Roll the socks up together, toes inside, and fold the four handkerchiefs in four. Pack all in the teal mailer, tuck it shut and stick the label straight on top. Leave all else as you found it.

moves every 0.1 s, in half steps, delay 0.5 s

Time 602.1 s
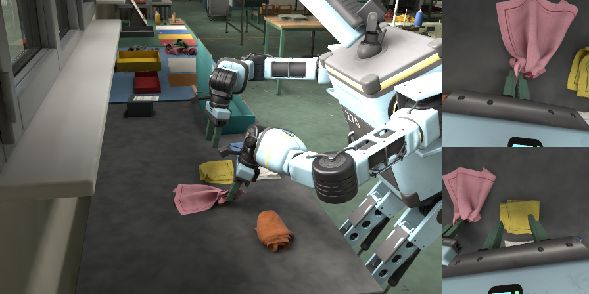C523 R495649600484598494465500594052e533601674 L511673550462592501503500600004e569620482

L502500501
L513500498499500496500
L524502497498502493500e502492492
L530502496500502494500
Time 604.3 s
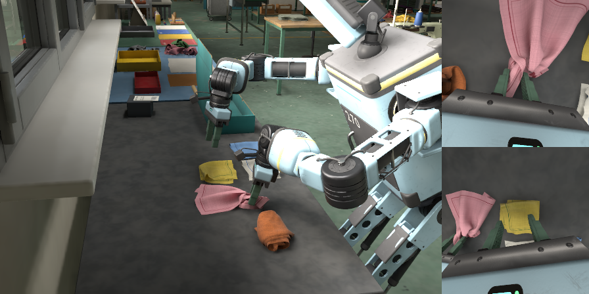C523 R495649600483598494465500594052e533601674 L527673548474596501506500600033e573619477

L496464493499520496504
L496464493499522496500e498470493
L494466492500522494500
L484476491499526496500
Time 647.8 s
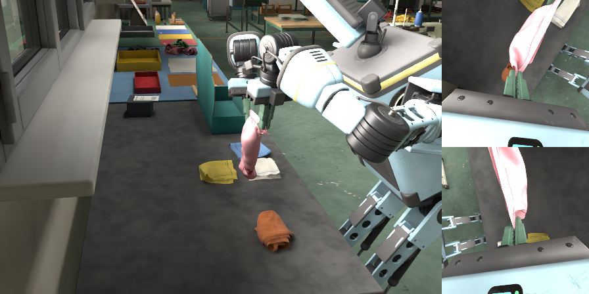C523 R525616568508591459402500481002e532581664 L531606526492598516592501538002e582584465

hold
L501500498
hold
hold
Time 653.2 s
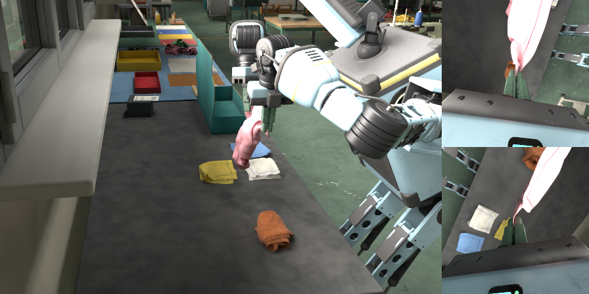C523 R524611576504597476442482420002e533578662 L533608527497599514598500518002e581583466

R499498502501510496500
R499498504502520494500
R498498506502524494500
R498498506502526494500
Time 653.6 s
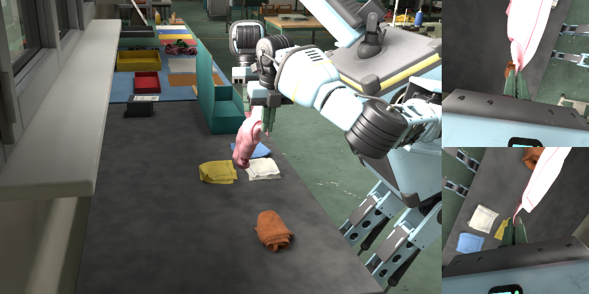C523 R524611576504597476442482420002e533578662 L533608527497599514598500518002e581583466

R498498506500526494500
R500500506500524494500
R500500506502524494500
R498498506502524494500e504488507
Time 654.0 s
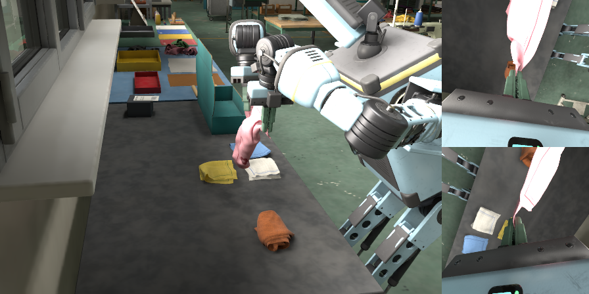C523 R524611577504597476433485428002e533577663 L533608527497599514598500518002e581583466

R498498506502526494500
R498498506500526494500
R500500506500524492500
R500498506500524492500
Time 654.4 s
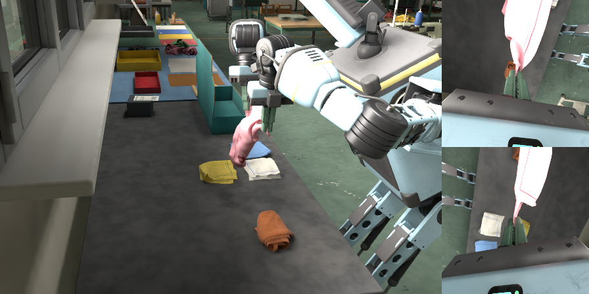C523 R524611578504597476421488440002e533577664 L533608527497599514598500518002e581583466

R498498506502526494500
R498498506502524494500
R498498506502524494500
R498498506502524494500
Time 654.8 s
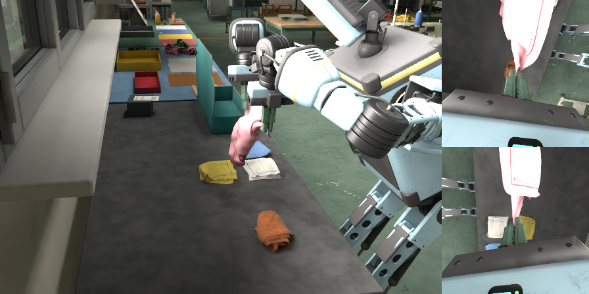C523 R523611579504597476410493456002e534575665 L533608527497599514598500518002e582582465

R499498504
R499500502500504500500
hold
hold
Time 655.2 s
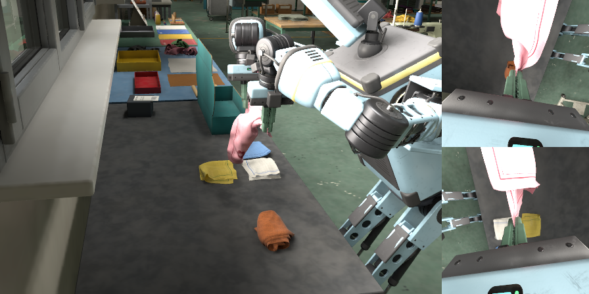C523 R523610581504597476403498476002e534575667 L533608527497599514598500518002e582582465

hold
hold
hold
hold
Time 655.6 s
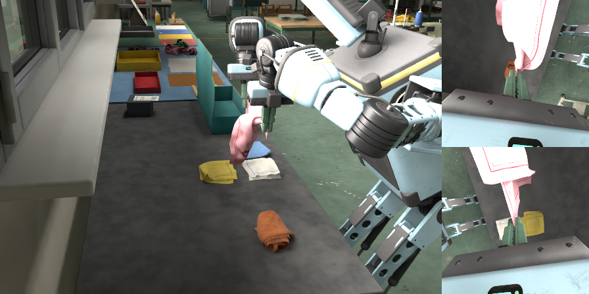C523 R523610581504597476402499482002e534574667 L533608527497599514598500518002e582582465

hold
hold
hold
hold
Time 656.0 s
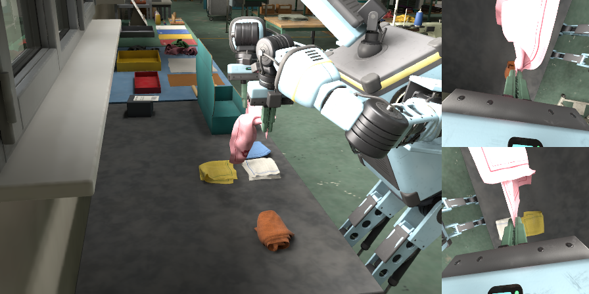C523 R523610581504597476402499482002e534574667 L533608527497599514598500518002e582582465

hold
hold
hold
hold
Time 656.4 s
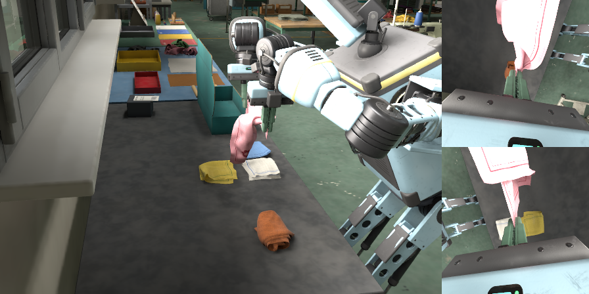C523 R523610581504597476402499482002e534574667 L533608527497599514598500518002e582582465

hold
hold
hold
hold
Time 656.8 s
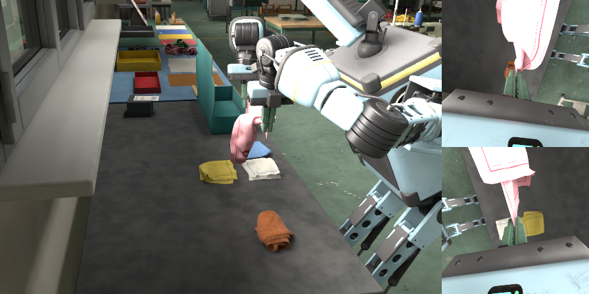C523 R523610581504597476402499482002e534574667 L533608527497599514598500518002e582582465

hold
hold
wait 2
L500502500508490502500
L499502502515478506500
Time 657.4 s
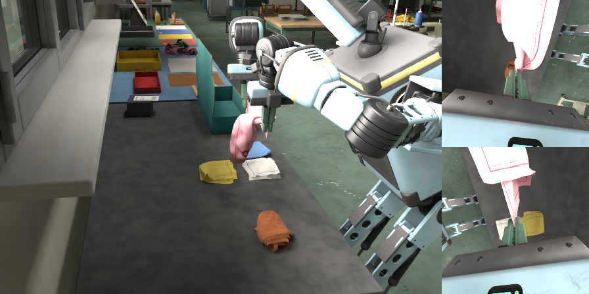C523 R523610581504597476402499482002e534574667 L533608527497599514598500518002e582582465

L499502502518474509500
L502502501518476509500
L502502501519476508500
L499500502519474508500e532508476
L499500502519474508500
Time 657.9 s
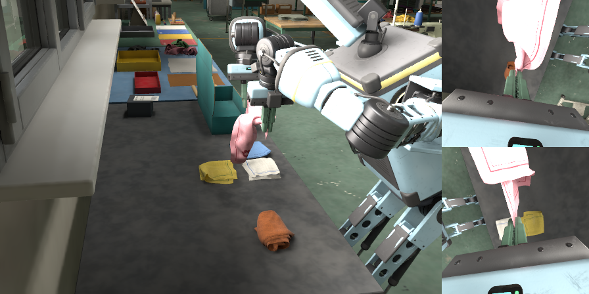C523 R523610581504597476402499482002e534574667 L533608527496599516598501521002e582583465

L500500500521474508500
L500500500521474508500
L498502499517476507500
L500500500511486505500
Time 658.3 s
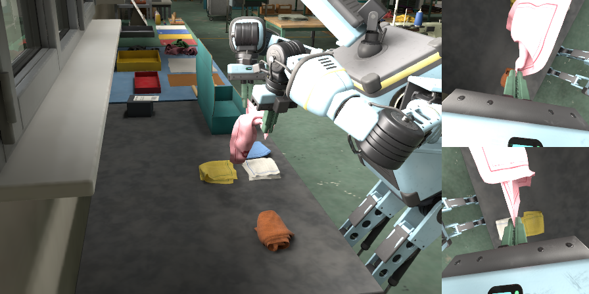C523 R523610581504597476402499482002e534574667 L533608527485595528592503539002e588586459

L500500500
hold
hold
L500500500
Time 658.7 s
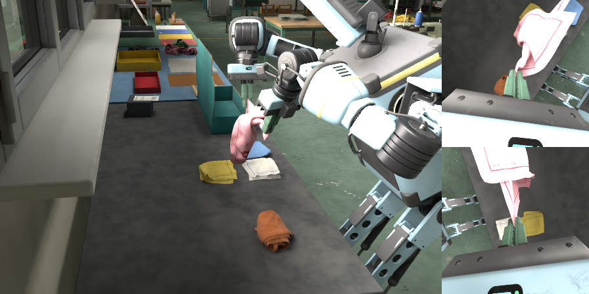C523 R523610581504597476402499482002e534575667 L533608528473589537582501557002e596589454

hold
R500498500498500499490 L500502500
R502486494496500499500e502490499 L498512501507506504500
R506474487494500498500e504484495 L496524501516514511500
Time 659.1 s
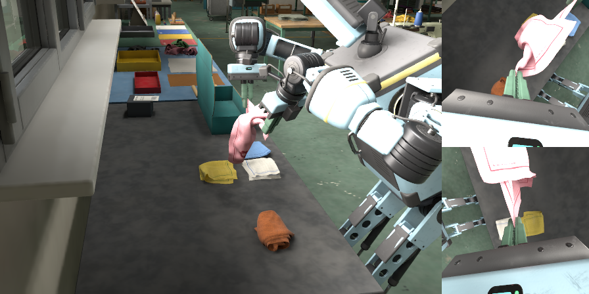C523 R523610581504597476402499482002e534575667 L533609528469586540579500562002e598590453

R507468483494500498500 L496530501521518512500
R508468481494502498500 L498532501521518512500
R507468483492502498500 L497530503519518512500
R506470485492500498500 L497530503519518512500
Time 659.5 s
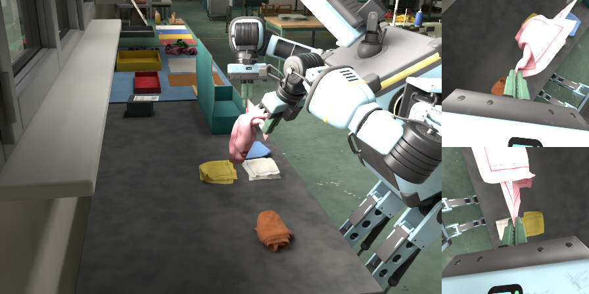C523 R523609581504597475402500482002e535574667 L533610528469585542580500560002e599591453

R504468485494500500500 L498530501519518512500
R505468483494500500500 L498530501520518510500
R507468477494500498500 L496526507521516508500
R508468471494500498500 L494524515521512508500
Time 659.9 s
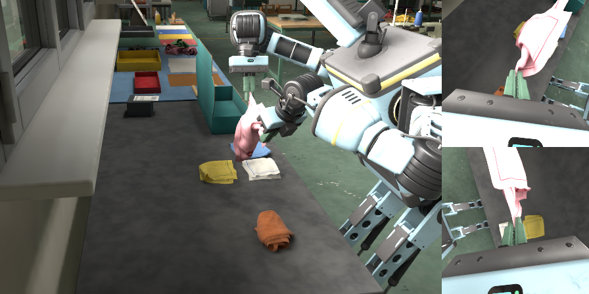C523 R525602577505595470401500483002e535571665 L532616528468575558587499549002e606598449

R509468469494500498500 L494522519519510506500e499518502
R509468469492500498500e504482478 L494522521519510506500
R509466469492500500500 L494522519519512506500
R509466469494500500500 L494522519519512506500
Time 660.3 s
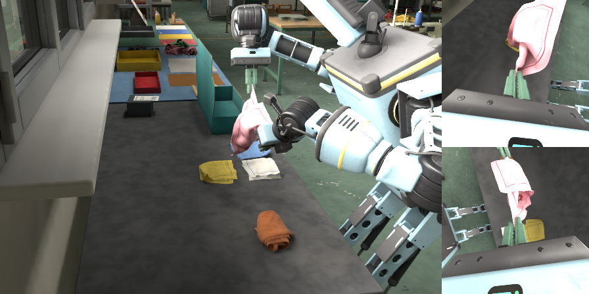C523 R526596574505594466401500483002e535570663 L531621529471564571593500538002e609603448

R509466469494500498500 L494524519519512506500
R508468471494500498500 L494520519517512505500
R505480483 L497514512510506503500
R502490494
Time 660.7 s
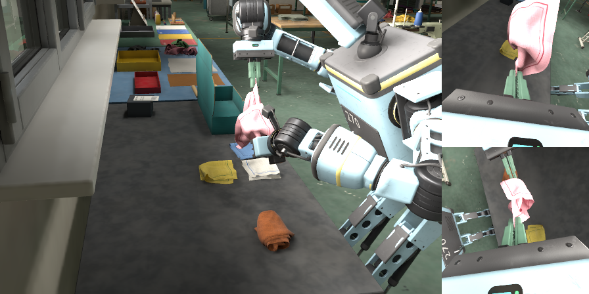C523 R528589566507592462402500482002e536566657 L530626534475549584596500529002e609610449

hold
hold
hold
hold
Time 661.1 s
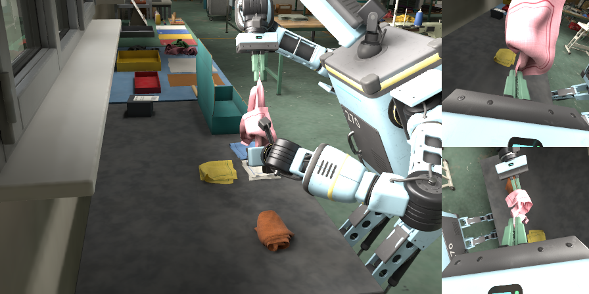C523 R529584560508591459402500482002e537564653 L528630537480537591598500522002e607615451

hold
hold
hold
hold
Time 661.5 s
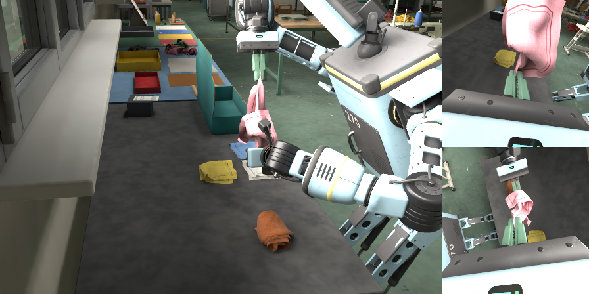C523 R529583560507591459402500482002e537563652 L528630537479537591598501522002e607616451

hold
hold
hold
hold
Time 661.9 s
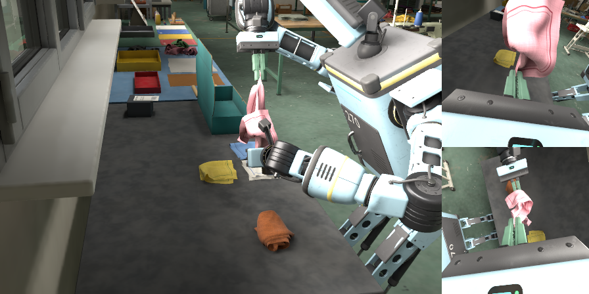C523 R529583560507591459402500482002e537563652 L528630537479537591598501522002e607616451

hold
hold
R500500500500514494500
R501502498500526487500
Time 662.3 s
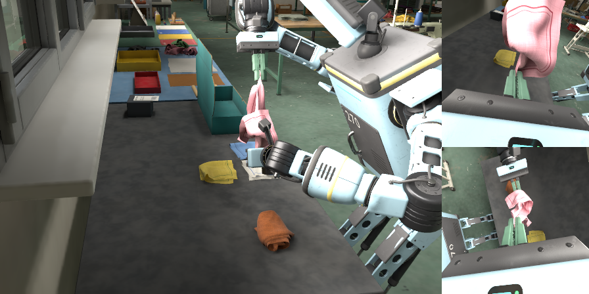C523 R529583560507591459402500482002e537563652 L528630537479537591598501522002e607616451

R501504498500530485500
R500504500502532486500e505490506
R501504498502532486500
R501506498502532486500
R501508498502530486500
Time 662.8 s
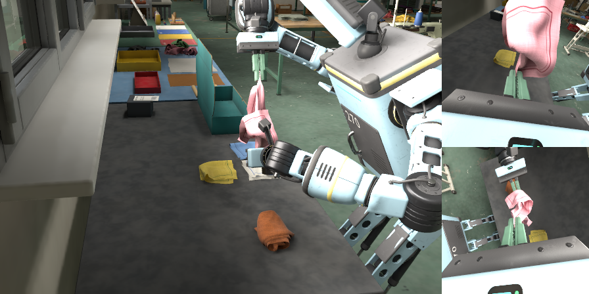C523 R529584560507591458400504492002e537563652 L528630537479537591598501522002e607616451

R501506498502530486500
R501506498503532484500
R501506496503532484500
R501508496502530486500e504490501
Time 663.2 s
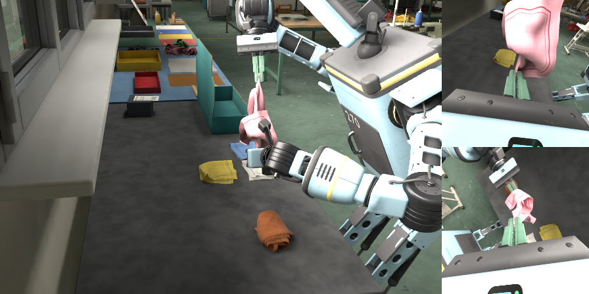C523 R530585559507591458402515516002e537562653 L528630537479537591598500522002e607616451

R501508498502530486500
R499506498502532486500
R499508498502532486500
R501508496502530486500
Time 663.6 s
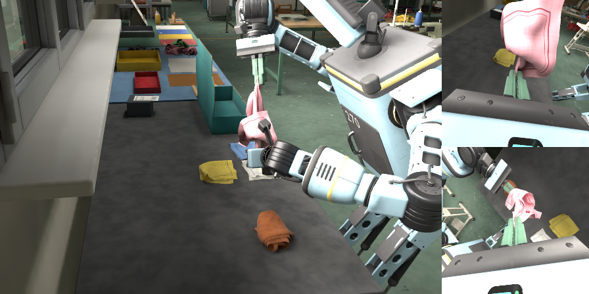C523 R530586559507591458411525539002e538562653 L528630537480538590598500522002e607616451

R501508496502528486500
R501504498502518492500
hold
hold
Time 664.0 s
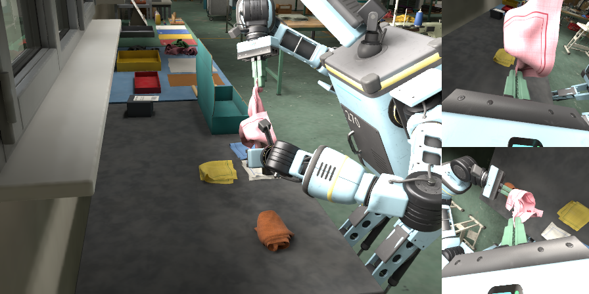C523 R530588558507591458426533559002e538560653 L528630537480538590598500522002e607616451

hold
hold
hold
hold
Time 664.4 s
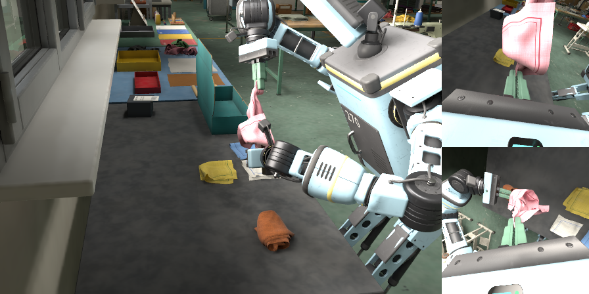C523 R530589558507591458437536569002e538560653 L528630537480538590598500522002e607616451

hold
hold
hold
hold
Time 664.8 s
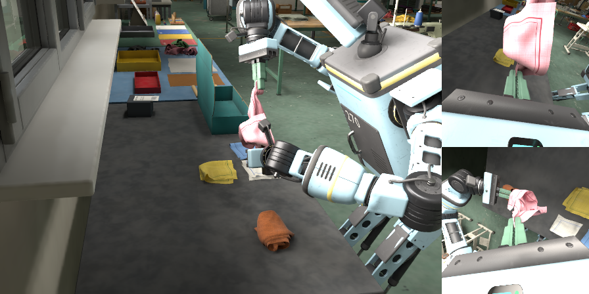C523 R530589558507591459437536568002e538560653 L528630537480538590598500522002e607616451

hold
hold
hold
hold
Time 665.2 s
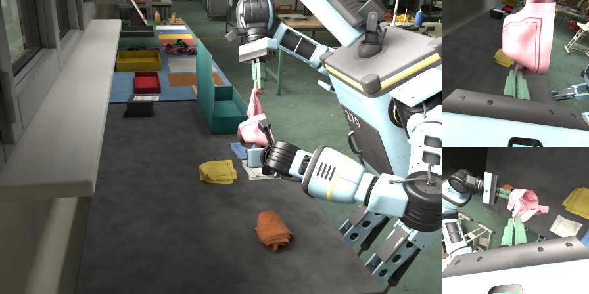C523 R530589558507591459437536568002e538560653 L528630537480538590598500522002e607616451

hold
R498506508495494503500 L499484496492498498500
R496514515492486506500 L498468491485494496500
R494518519490482507500e494518534 L498462491481490494500
R492518519490482507500 L500462492479490494500
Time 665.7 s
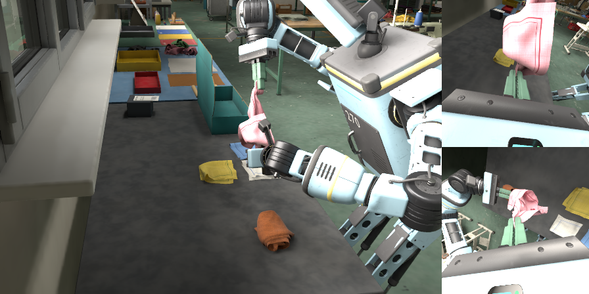C523 R530589558507591459437536568002e538560653 L528630537480538590598500522002e607616451

R493516517491482508500 L499462489479492494500
R495516517491482508500 L500462487481492494500
R495518517491482508500 L499464489481492494500
R493518517489480509510 L499462489481490494500
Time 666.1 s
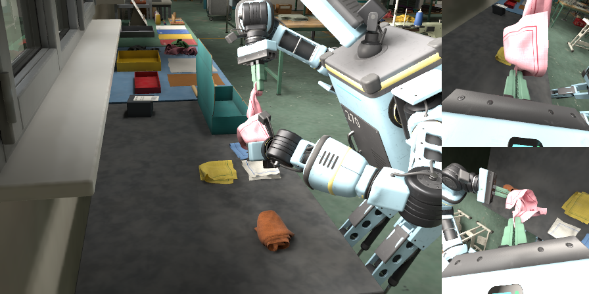C523 R529591560507589455431537562002e538562656 L528626536478545587597500525002e607613451

R494518515488482513507 L498460491483484493500
R494518513487484517511 L496458491488476492500
R495518511486482521500 L496458491488474490500e496458501
R493520510486482521508 L498458491488474490500e493462502
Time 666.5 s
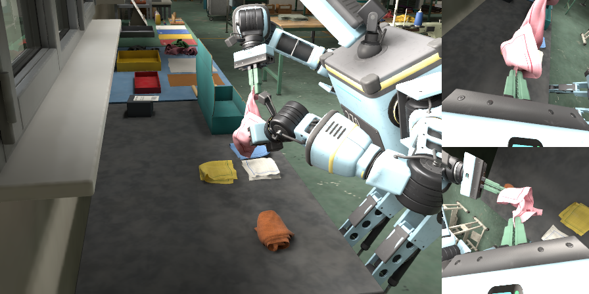C523 R528595564508586450420536548002e536568664 L528617533474560576595500532002e604604450

R493520510486484521500 L496458491490474491500e490466505
R493518510486484519508 L496458491490472491500
R495516511484482518500 L497456489488472492500
R495520511484482518507 L499458489488474492500
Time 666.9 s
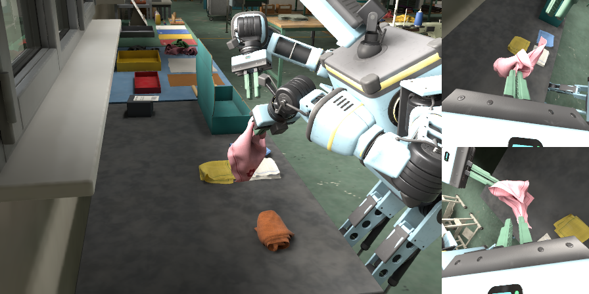C523 R527599567506582443412531535015e536573669 L528609531468568566589499545002e603598451

R495520511486484521500 L498458491490474491500
R495518511486484521508e509524532 L498458491490474491500
R495518511486484519500 L499458489488474490500
R495518511484484518500 L499460489490474491500
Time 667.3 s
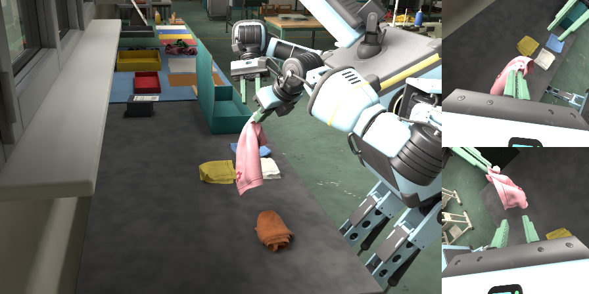C523 R525603569502576435404520520030e536579677 L527600529461575553578497562002e601590452

R494518507484488512500 L498468493498472491500
R494514500484494504500 L497476497507472490500
R497512495484496499500 L497480497512472489500
R497512497484496497500 L497480497514472489500
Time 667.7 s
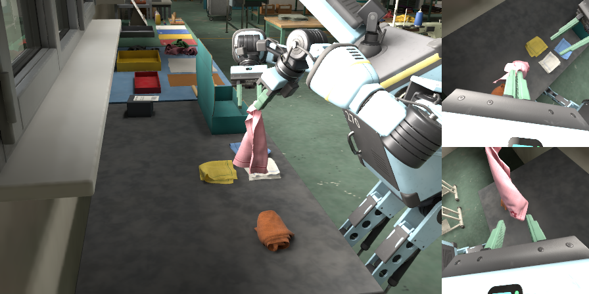C523 R524607571500568427400506506045e537586684 L527591527457582538564498576002e597582455

R494512498484496497500 L496478499514472489500
R494512498485496500500 L496478499514472489500
R495512496485496500500 L497478497514472489500e500482506
R495510496484496499500 L499478498514472489500e502478507
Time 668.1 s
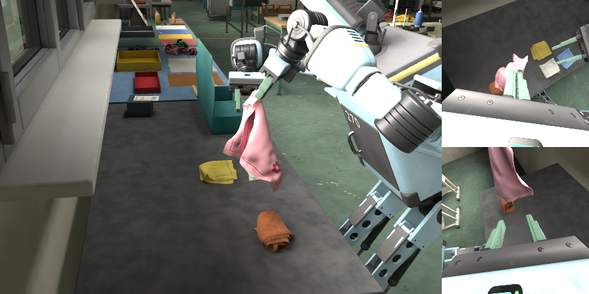C523 R523610572501559419400500498045e539593689 L527584526457585530547493588002e594576458

R497512497484496499500 L499478498514472489500
R496512499484496497500 L496480499514472489500
R494510498484496497500 L496480499514472489500
R494512498484496499500 L497480497514472489500
